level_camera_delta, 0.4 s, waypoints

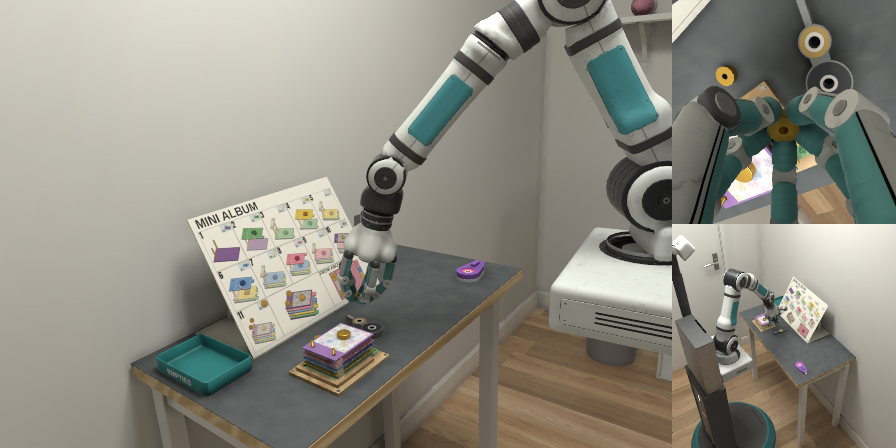R 15 441 967, -26 96 6, 71 23 -66, 15, tips 0 -16 146, 15 -5 146, 9 12 147, -9 13 146, -16 -5 147. Base. Camera 1339, -2 29 96, 100 7 0

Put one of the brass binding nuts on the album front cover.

R436501420501449474485t500509495i486502492m490489492r510490492l515505491 B500500500
